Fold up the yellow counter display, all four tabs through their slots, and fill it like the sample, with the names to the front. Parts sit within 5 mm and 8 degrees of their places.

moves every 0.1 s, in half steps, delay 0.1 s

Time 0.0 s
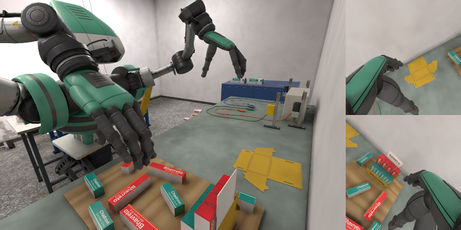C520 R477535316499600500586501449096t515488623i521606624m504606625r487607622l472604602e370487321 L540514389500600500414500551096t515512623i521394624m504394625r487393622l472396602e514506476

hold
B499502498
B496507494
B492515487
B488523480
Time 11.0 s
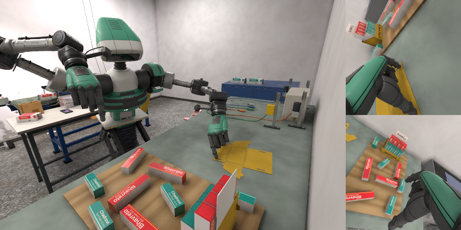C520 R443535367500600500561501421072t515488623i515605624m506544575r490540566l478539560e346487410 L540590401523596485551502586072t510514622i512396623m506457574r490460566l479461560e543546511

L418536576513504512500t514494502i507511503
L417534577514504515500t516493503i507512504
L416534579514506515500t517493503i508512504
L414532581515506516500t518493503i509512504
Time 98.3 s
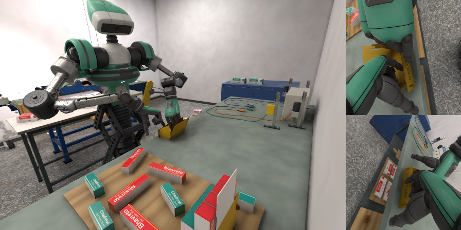C520 R476584441524595480576494565059t515497624i515597625m506544574r490540566l478539560e366538414 L499584456524592531516464592065t515512623i517407627m506457574r490460566l479461559e512537543

R494500501t500505501i500496501 L503482500i499496499
R492500501t500517501i500485501m500500498r500501498l501500498 L500462500i498492498
R500498507499496502500t500501500i500499500m501500500r500501500l501500500 L500444500i498491498
R516496519494488501500m500500501 L500430500i499492498
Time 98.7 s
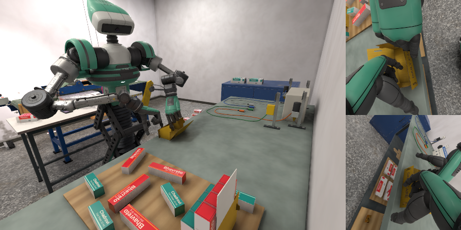C520 R475584441524595480575495566042t515508625i515586626m506544573r490540565l479539559e365538414 L500577455524591532515463592070t515512623i516398625m506457574r490460566l479461559e513534542

R532496527493482500500m500500501l500500501 L505420496500500503500
R538496529491480498500 L514416491502502511500
R540494530491480498500 L531426478503504520500
R537494530491482498500 L553448462502506524500
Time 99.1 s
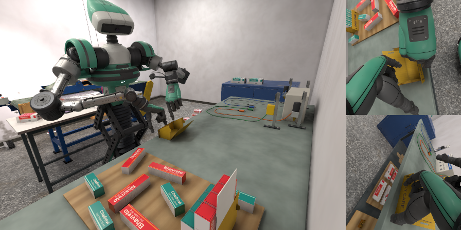C520 R482583447527594478566498575052t516501624i515593625m506544575r490541566l479539560e375541415 L502561453518593533519464591071t515512623i515394624m506457574r490460566l479461559e515529538

R534494521493486500500 L567474450502506527500
R530498503 L576498445504508528500
R531498486 L576520445504508528500
R535500474501502498500 L574538448502506524500
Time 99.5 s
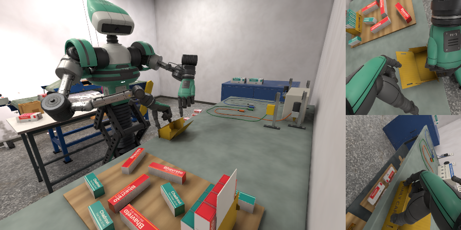C520 R489582448529593477561501579052t516501624i515593625m506544575r490541566l479539560e383542416 L516560443501594535531466589072t515512623i515394624m506457574r490460566l479461559e514523527

R542498471 L561552458501504516500
R548498469500504500500 L542558471500502507500
R548498469 L525554484
R543498472 L512546494
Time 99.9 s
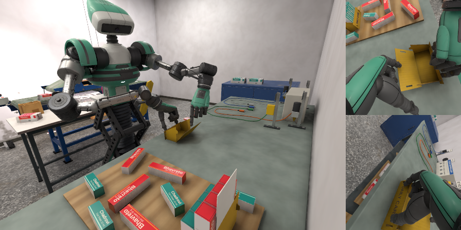C520 R498582442528593477562500578052t516501624i515593625m506544575r490541566l479539560e390542416 L525571436494593536535468588071t515512623i515394624m506457574r490460566l479461559e508521516

R535498476 L503532500
R526498482
R519498484
R514500488
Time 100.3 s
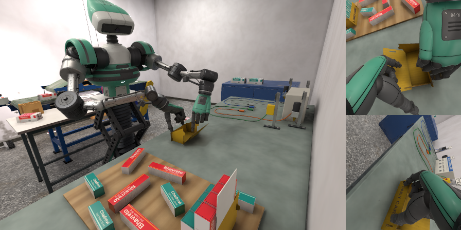C520 R504582437528593477562501578052t516501624i515593625m506544575r490541566l479539560e396541417 L526575436495593536535468588071t515512623i515394624m506457574r490460566l479461559e508522516

R512500491
R509500494
R505498496t500497500i500503500
hold
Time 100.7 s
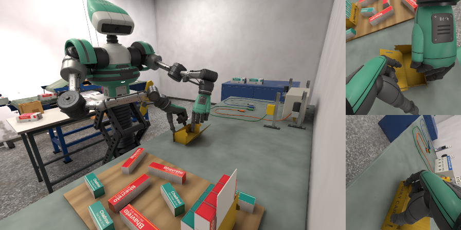C520 R506582436528593477562500578053t515500624i515593625m506544575r490541566l479539560e397541417 L526575436495593536535468588071t515512623i515394624m506457574r490460566l479461559e508522516

hold
R500500500
R499500502t500495500i500505500
R494500505t500490499i500510499
R488500509
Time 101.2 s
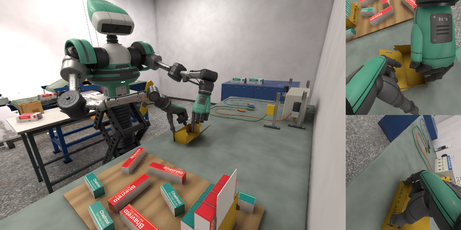C520 R506582436529593477562500578061t515495624i515599625m506544575r490541566l479539560e397541417 L526575436495593536535468588071t515512623i515394624m506457574r490460566l479461559e508522516

R487500510
R483496510 L501500498
R470492507 L505500496
R458480496 L509492494
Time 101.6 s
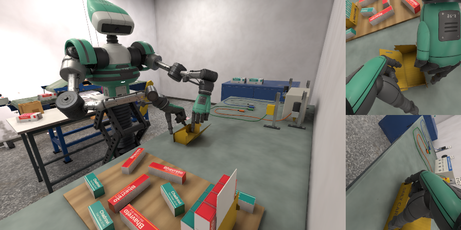C520 R503581438529593477562500578070t515488623i515604624m506544575r490541566l479539560e393541416 L526575436495593536535468588071t515512623i515394624m506457574r490460566l479461559e507521515

R452462477 L511476496
R451444456 L510458500
R452428441 L514442508
R460420440 L518430519
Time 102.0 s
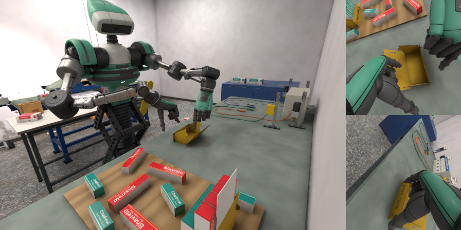C520 R493573432529593476563500578071t515488623i515604624m506544575r490541566l479539560e384536411 L528569435495593536535468588071t515512623i515394624m506457574r490460566l479461559e508518514

R470420450 L520418530
R481432466 L520418537e529474532
R489444482 L517426538
R496462492 L514440531
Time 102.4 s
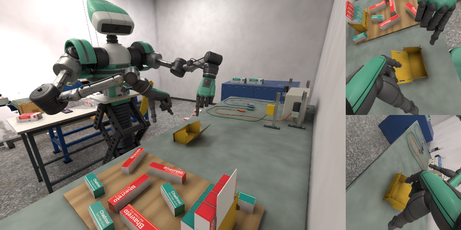C520 R487558423529593477562500578071t515488623i515604624m506544575r490541566l479539560e380530407 L532553441495593535535469588071t515512623i515394624m506457574r490460566l479461559e514513520

R500480497 L509456522
L508470513
hold
hold
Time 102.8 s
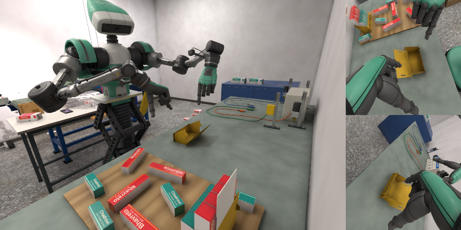C520 R487554422529593477562501578071t515488623i515604624m506544575r490541566l479539560e381529407 L534545445495593535535469588072t515512623i515394624m506457574r490460566l479461559e516511522

hold
hold
hold
R498500503 L496498502
hold
